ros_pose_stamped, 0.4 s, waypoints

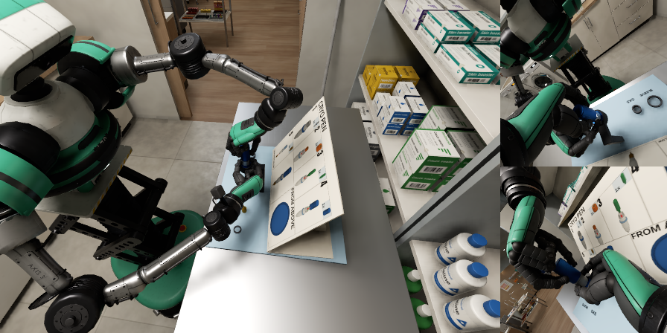R 502 68 164, -29 95 -7, 96 29 1, 10, tips 16 29 124, 16 64 125, 6 45 63, -10 43 56, -22 42 51. L 500 73 206, 0 0 -100, 100 5 0, 22, tips 15 -28 125, 24 -65 125, 6 -64 125, -10 -43 56, -22 -42 51. Base. Camera 591 -394 704, -11 63 -77, 99 13 -3
right_pose: {position: {x: 0.5016, y: 0.0678, z: 0.1641}, orientation: {x: -0.435, y: -0.589, z: -0.408, w: 0.546}}
right_gripper: {position: 0.0101}
right_thumb: {thumb_x: 0.0156, thumb_y: 0.0293, thumb_z: 0.1242}
right_index: {index_x: 0.0165, index_y: 0.0637, index_z: 0.1255}
right_middle: {middle_x: 0.0064, middle_y: 0.0451, middle_z: 0.0629}
right_ring: {ring_x: -0.0099, ring_y: 0.0429, ring_z: 0.0559}
right_little: {little_x: -0.0218, little_y: 0.0416, little_z: 0.0512}
left_pose: {position: {x: 0.5002, y: 0.0727, z: 0.2061}, orientation: {x: -0.688, y: -0.725, z: 0.000, w: 0.002}}
left_gripper: {position: 0.0216}
left_thumb: {thumb_x: 0.0148, thumb_y: -0.0280, thumb_z: 0.1248}
left_index: {index_x: 0.0237, index_y: -0.0649, index_z: 0.1246}
left_middle: {middle_x: 0.0061, middle_y: -0.0644, middle_z: 0.1254}
left_ring: {ring_x: -0.0103, ring_y: -0.0428, ring_z: 0.0558}
left_little: {little_x: -0.0220, little_y: -0.0420, little_z: 0.0506}
base: {forward: 0.0000, left: 0.0000, turn_left: 0.000}

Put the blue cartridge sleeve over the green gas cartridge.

right_pose: {position: {x: 0.5015, y: 0.0682, z: 0.1641}, orientation: {x: -0.434, y: -0.589, z: -0.408, w: 0.545}}
right_gripper: {position: 0.0000}
right_thumb: {thumb_x: 0.0173, thumb_y: 0.0493, thumb_z: 0.1181}
right_index: {index_x: 0.0187, index_y: 0.0439, index_z: 0.1184}
right_middle: {middle_x: 0.0064, middle_y: 0.0451, middle_z: 0.0628}
right_ring: {ring_x: -0.0100, ring_y: 0.0423, ring_z: 0.0561}
right_little: {little_x: -0.0213, little_y: 0.0412, little_z: 0.0515}
left_pose: {position: {x: 0.5002, y: 0.0726, z: 0.2052}, orientation: {x: -0.629, y: -0.778, z: 0.000, w: 0.003}}
left_gripper: {position: 0.0266}
left_thumb: {thumb_x: 0.0150, thumb_y: -0.0252, thumb_z: 0.1251}
left_index: {index_x: 0.0243, index_y: -0.0681, index_z: 0.1250}
left_middle: {middle_x: 0.0057, middle_y: -0.0675, middle_z: 0.1257}
left_ring: {ring_x: -0.0105, ring_y: -0.0431, ring_z: 0.0556}
left_little: {little_x: -0.0216, little_y: -0.0420, little_z: 0.0505}
base: {forward: 0.0000, left: -0.0001, turn_left: 0.000}
